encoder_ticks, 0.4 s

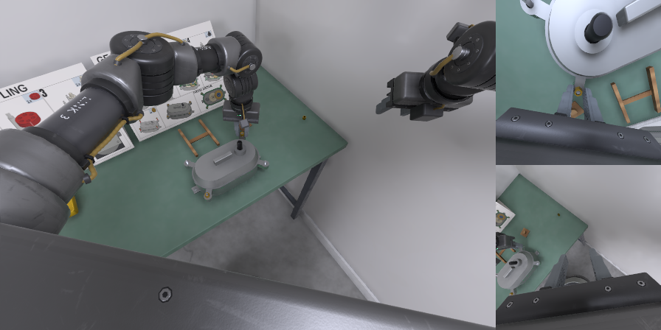R joints 126 35 -117 128 -65 -10 -5, 531 -221 337, 50 5 -86, 10 -100 0, 41. L joints 83 5 -104 51 -74 4 141, 627 131 77, 0 0 -100, -8 100 0, 19. Torso joints 846. Base. Head 11 57. Camera 119 13 678, 53 10 -84, 19 -98 0
3479,2441,721,3505,1304,1930,1995,41,2989,2109,862,2625,1207,2089,3654,19,846,0,0,2048,2172,2699

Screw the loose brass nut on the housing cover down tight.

3479,2441,721,3506,1304,1930,1995,41,2989,2109,861,2623,1207,2090,3653,0,846,0,0,2048,2171,2699
